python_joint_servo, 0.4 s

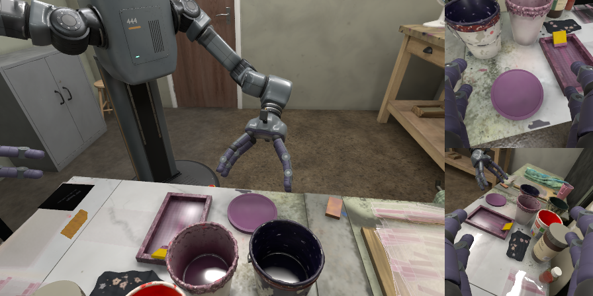R joints 36 119 -76 102 17 61 129, 509 -535 280, 64 69 -34, 77 -57 30, 151, tips 22 -87 176, 22 87 176, -22 87 176, -22 -87 176. L joints 37 24 -47 98 65 -54 66, 711 -101 118, 30 -77 -56, -93 -37 0, 151, tips 22 88 176, 22 -88 176, -22 -88 176, -22 88 176. Torso joints 538. Camera 1001 -472 527, -61 56 -56, 71 70 -7
right.servo_j([0.632, 2.076, -1.331, 1.778, 0.292, 1.064, 2.243])
right.gripper.move(0.151)
right.move_thumb(0.022, -0.087, 0.176)
right.move_index(0.022, 0.087, 0.176)
right.move_middle(-0.022, 0.087, 0.176)
right.move_ring(-0.022, -0.087, 0.176)
left.servo_j([0.647, 0.427, -0.817, 1.714, 1.131, -0.940, 1.145])
left.gripper.move(0.151)
left.move_thumb(0.022, 0.088, 0.176)
left.move_index(0.022, -0.088, 0.176)
left.move_middle(-0.022, -0.088, 0.176)
left.move_ring(-0.022, 0.088, 0.176)
torso.move(0.538)

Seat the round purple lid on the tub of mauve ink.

right.servo_j([0.632, 2.076, -1.331, 1.776, 0.293, 1.065, 2.242])
left.servo_j([0.622, 0.371, -0.864, 1.644, 1.006, -0.881, 1.209])
